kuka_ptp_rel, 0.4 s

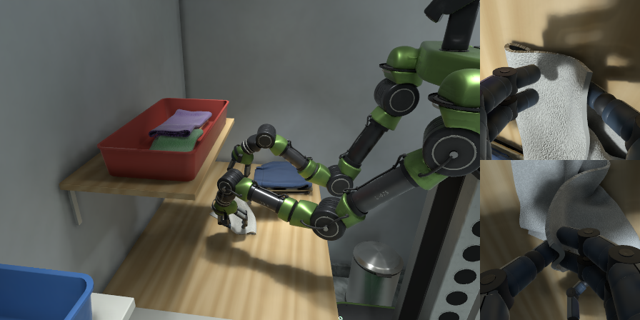R joints -4 19 110 -11 -78 -167, 645 -200 158, 21 0 -98, -96 18 -20, 0, tips 0 -8 146, 12 6 148, -12 4 147. L joints -20 35 67 5 -78 -150, 624 -51 41, -33 -30 -89, 94 1 -35, 33, tips 0 25 146, 12 -25 146, -12 -26 146. Torso joints 540. Base. Camera 469 963 806, 13 -89 -43, -99 -14 0

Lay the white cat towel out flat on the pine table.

L: PTP_REL {A1 0.15, A2 0.86, A3 -1.47, A4 0.07, A5 0.60, A6 -0.21}
L: GRIP(17.6)
L: SET_thumb({thumb_x 0.0, thumb_y -7.2, thumb_z 0.0})
L: SET_index({index_x 0.0, index_y 5.8, index_z 0.0})
L: SET_middle({middle_x 0.0, middle_y 4.8, middle_z 0.0})
